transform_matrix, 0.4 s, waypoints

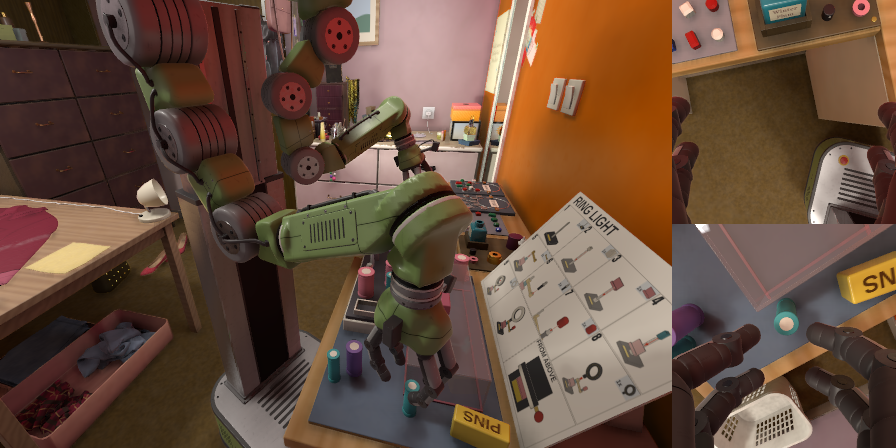R 519 -158 104, 0 2 -100, 99 -11 -1, 31, tips 18 -24 147, 18 24 147, -18 24 146, -18 -23 146. L 266 410 151, 40 12 -91, 21 -98 -4, 126, tips 18 74 147, 18 -74 147, -18 -74 147, -18 74 147. Base. Camera 641 -443 495, -58 68 -45, 77 64 -3
right matrix: 0.105 0.994 -0.004 0.519 0.994 -0.105 0.023 -0.158 0.022 -0.006 -1.000 0.104; gripper: 0.031; thumb: 0.018 -0.024 0.147; index: 0.018 0.024 0.147; middle: -0.018 0.024 0.146; ring: -0.018 -0.023 0.146
left matrix: 0.890 0.214 0.404 0.266 0.178 -0.976 0.123 0.410 0.420 -0.038 -0.907 0.151; gripper: 0.126; thumb: 0.018 0.074 0.147; index: 0.018 -0.074 0.147; middle: -0.018 -0.074 0.147; ring: -0.018 0.074 0.147
base: 0.000 0.000 0.000

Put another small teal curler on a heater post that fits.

right matrix: 0.109 0.994 0.000 0.520 0.994 -0.109 -0.003 -0.160 -0.003 0.000 -1.000 0.065; gripper: 0.032; middle: -0.018 0.024 0.147; ring: -0.018 -0.024 0.147
left matrix: 0.889 0.214 0.404 0.265 0.178 -0.976 0.124 0.410 0.421 -0.038 -0.906 0.151
